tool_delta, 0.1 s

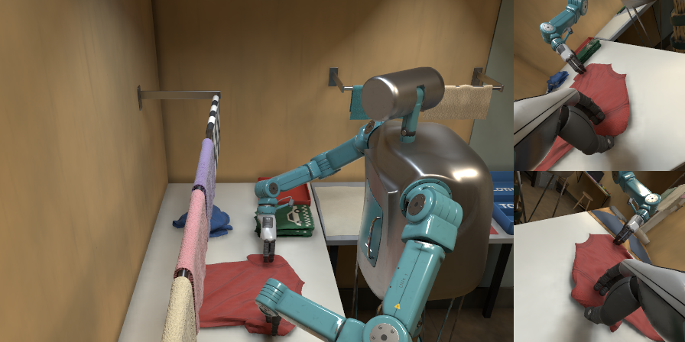R 46 957 1281, 0 100 0, -6 0 -100, 34, tips 15 22 125, 21 71 125, 4 71 125. L 48 956 958, 0 100 0, 8 0 -100, 34, tips 15 -23 124, 21 -71 126, 4 -71 125. Base. Camera 986, 0 45 89, 100 0 0

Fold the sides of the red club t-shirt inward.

R500499504500500500501t500501500i500500500m500500500 L500501504500500500501t500499500i500501500m500501500 B500500500
